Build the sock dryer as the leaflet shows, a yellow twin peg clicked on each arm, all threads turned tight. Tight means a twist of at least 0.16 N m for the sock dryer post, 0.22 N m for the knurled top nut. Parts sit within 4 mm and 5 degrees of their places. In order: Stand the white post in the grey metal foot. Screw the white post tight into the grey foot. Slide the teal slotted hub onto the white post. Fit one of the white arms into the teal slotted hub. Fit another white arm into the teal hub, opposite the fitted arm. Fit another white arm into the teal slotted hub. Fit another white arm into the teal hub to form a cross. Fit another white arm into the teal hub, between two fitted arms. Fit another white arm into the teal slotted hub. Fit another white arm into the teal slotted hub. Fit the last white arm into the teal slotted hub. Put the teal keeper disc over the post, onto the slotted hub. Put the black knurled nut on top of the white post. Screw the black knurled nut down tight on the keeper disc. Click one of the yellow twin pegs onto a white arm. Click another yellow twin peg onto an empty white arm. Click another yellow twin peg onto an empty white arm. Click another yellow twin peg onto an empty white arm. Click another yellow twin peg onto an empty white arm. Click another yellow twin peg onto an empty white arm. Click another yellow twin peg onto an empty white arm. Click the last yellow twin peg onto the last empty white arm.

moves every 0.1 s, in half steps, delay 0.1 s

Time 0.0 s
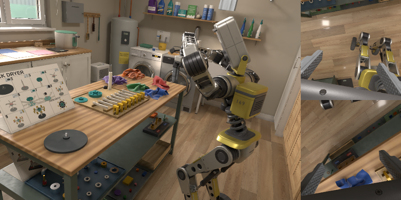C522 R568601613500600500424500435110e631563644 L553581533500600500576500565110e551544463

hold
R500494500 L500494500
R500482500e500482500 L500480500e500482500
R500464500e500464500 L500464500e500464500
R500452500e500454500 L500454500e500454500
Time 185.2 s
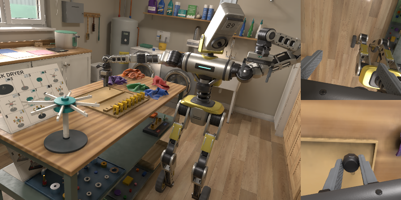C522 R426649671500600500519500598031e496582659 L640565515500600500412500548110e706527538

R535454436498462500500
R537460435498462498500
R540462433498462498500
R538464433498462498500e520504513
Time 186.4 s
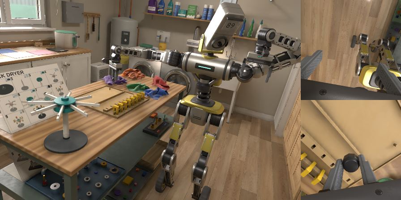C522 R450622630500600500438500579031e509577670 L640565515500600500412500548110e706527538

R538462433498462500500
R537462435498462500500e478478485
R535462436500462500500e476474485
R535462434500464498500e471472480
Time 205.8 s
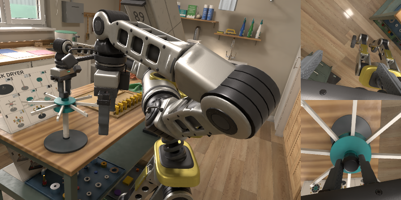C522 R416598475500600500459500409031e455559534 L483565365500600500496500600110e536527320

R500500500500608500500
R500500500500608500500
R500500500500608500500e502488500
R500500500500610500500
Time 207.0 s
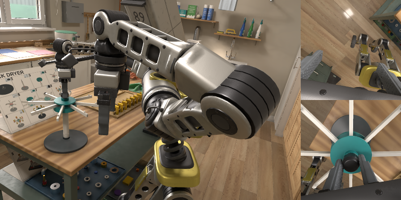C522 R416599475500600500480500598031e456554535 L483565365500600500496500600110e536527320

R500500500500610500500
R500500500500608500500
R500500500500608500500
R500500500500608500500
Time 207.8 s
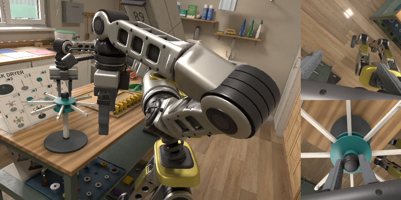C522 R416599475500600500599500515031e457551535 L483565365500600500496500600110e536527320

R500500500500564500500
R500500500500524500500
hold
hold
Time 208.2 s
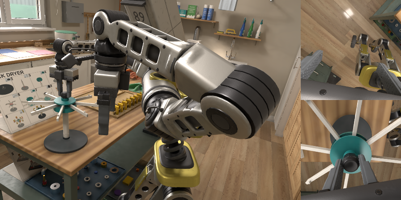C522 R416599475500600500597500476031e457550535 L483565365500600500496500600110e536527320

R500500500500500500514
hold
hold
hold
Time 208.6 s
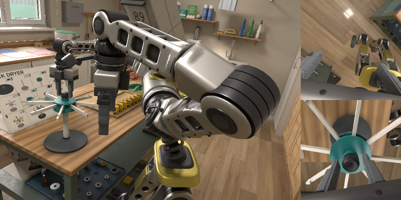C522 R416599475500600500597500476045e457550535 L483565365500600500496500600110e536527320

R500500500500492500500
R500500500500454500500
R500500500500414500500
R498500500500396500500
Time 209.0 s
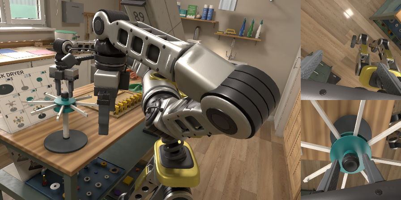C522 R416599475500600500600500499045e456551535 L483565365500600500496500600110e536527320

R500500500500392500500e498506500
R500500500500392500500
R500500500500392500500
R500500500500392500500
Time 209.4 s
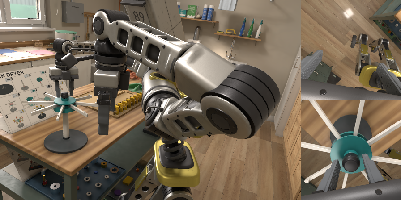C522 R416599475500600500570500571045e456553535 L483565365500600500496500600110e536527320

R500500500500392500500
R500500500500392500500e500502500
R500500500500392500500
R500500500500392500500
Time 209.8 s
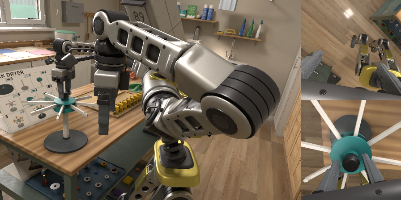C522 R416599475500600500507500600045e456554535 L483565365500600500496500600110e536527320

R500500500500392500500
R500500500500390500500
R500500500500390500500
R500502500500392500500e500502500
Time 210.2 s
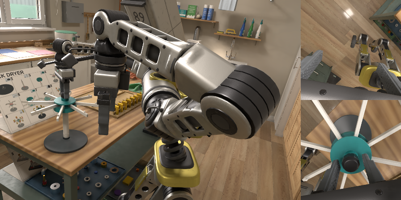C522 R416599475500600500433500574045e455556534 L483565365500600500496500600110e536527320

R500500500500392500500
R500498500500392500500
R500500500500392500500
R500500500500392500500
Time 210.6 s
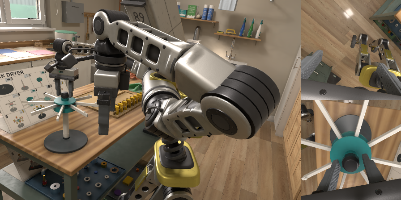C522 R416599475500600500400500502045e455557534 L483565365500600500496500600110e536527320

R500502500500392500500
R500500500500392500500
R500500500500392500500e500500500
R500500500500392498500
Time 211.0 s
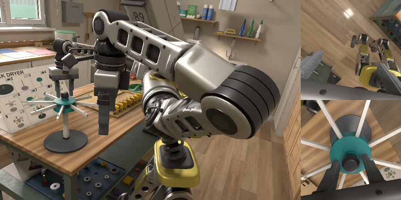C522 R416599475500600500437500423045e455559534 L483565365500600500496500600110e536527320

R500500500500392500500
R500500500500392500500
R500500500500392500500
R500500500500392500500
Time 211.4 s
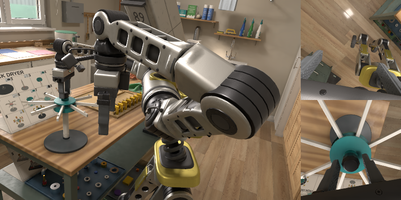C522 R416599475500600500512500401045e454560534 L483565365500600500496500600110e536527320

R500500500500398500500
R500500500500436500500e500498500
hold
R500500500500496500500
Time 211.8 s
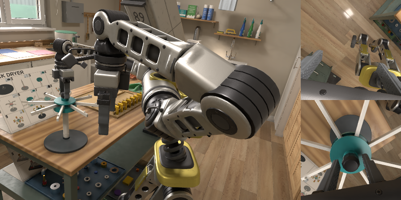C522 R416599475500600500564500423045e454561534 L483565365500600500496500600110e536527320

hold
hold
R500500500500502500460
R500500500500502500460
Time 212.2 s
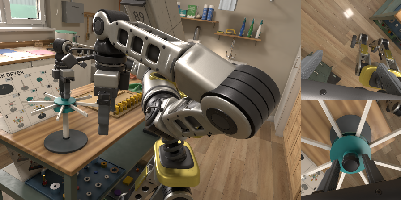C522 R416599475500600500565500424045e454561534 L483565365500600500496500600110e536527320

R500500500500500500460
hold
R500500500500508500500
R500500500500546500500
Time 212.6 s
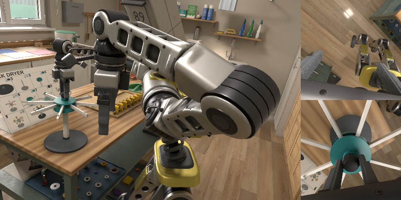C522 R416599475500600500565500424033e454561534 L483565365500600500496500600110e536527320

R500500500500586500500
R500500500500604500500
R500500500500606500500
R500500500500608500500e502488500
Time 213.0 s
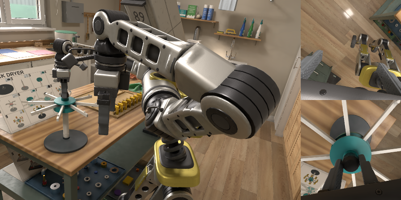C522 R416599475500600500508500400033e454560534 L483565365500600500496500600110e536527320

R500500500500608500500
R500500500500608500500
R500500500500608500500
R500500500500610500500
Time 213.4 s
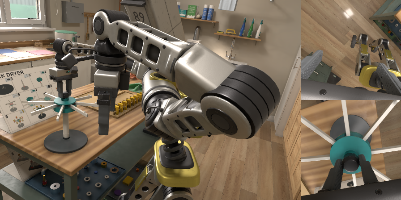C522 R416599475500600500434500425033e455558534 L483565365500600500496500600110e536527320

R500500500500610500500
R500500500500608500500
R500500500500608500500e502488500
R500500500500608500500
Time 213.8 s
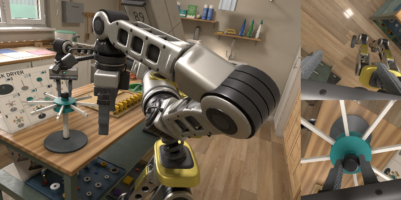C522 R416599475500600500401500486033e455558534 L483565365500600500496500600110e536527320

R500500500500608500500
R500500500500608500500
R500500500500610500500
R500500500500610500500
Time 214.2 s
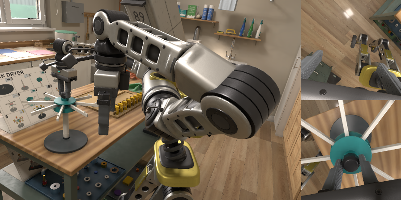C522 R416599475500600500428500569033e455556535 L483565365500600500496500600110e536527320

R498500500500608500500e502490500
R498500500500608500500
R500500500500608500500
R500500500500608500500
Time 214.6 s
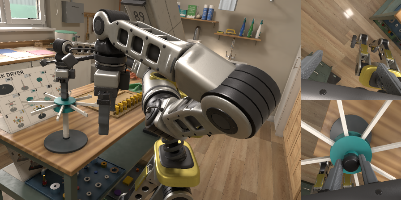C522 R416599475500600500501500600033e456554535 L483565365500600500496500600110e536527320

R500500500500608500500
R498500500500610500500e504486501
R498500500500610500500
R500500500500608500500
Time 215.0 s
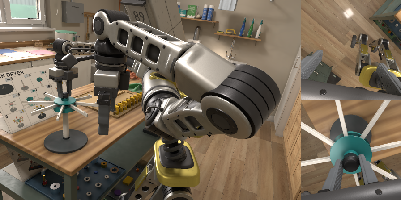C522 R416599475500600500566500576033e456553535 L483565365500600500496500600110e536527320

R500500500500608500500
R500500500500608500500
R500500500500602500500
R500500500500564500500
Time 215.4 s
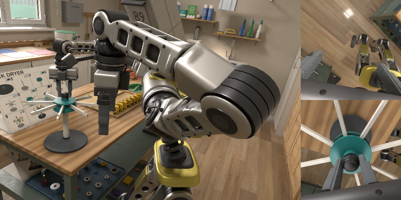C522 R416599475500600500600500495033e456551535 L483565365500600500496500600110e536527320

R500500500500524500500
hold
hold
R500500500500498500513
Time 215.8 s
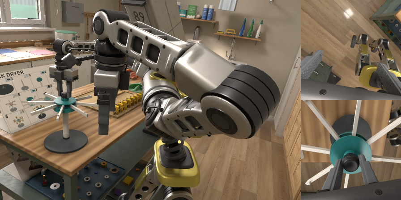C522 R416599475500600500597500476033e457551535 L483565365500600500496500600110e536527320

hold
R500500500500500500500
hold
R500500500500492500500
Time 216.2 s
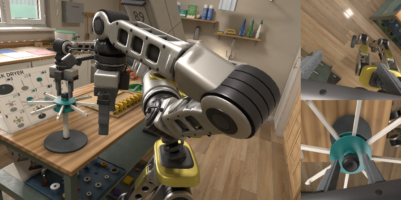C522 R416599475500600500597500477046e457551535 L483565365500600500496500600110e536527320

R500500500500456500500
R500500500500416500500e500502500
R500500502500396500500
R500500500500392500500
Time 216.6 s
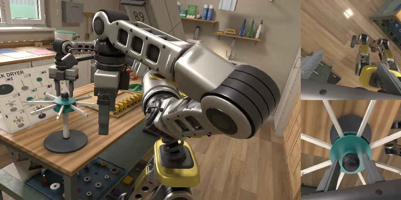C522 R416599475500600500598500518046e456552535 L483565365500600500496500600110e536527320

R500500500500392500500
R500500500500392500500
R500500500500392500500
R500500500500390500500e500506502
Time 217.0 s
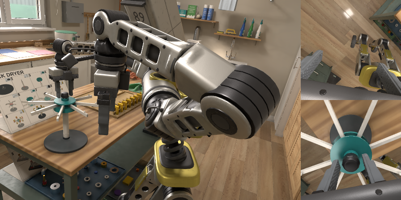C522 R416599475500600500555500584046e456554535 L483565365500600500496500600110e536527320

R500500500500390500500
R500500500500392500500
R500502500500392500500
R500500500500392500500e500502500
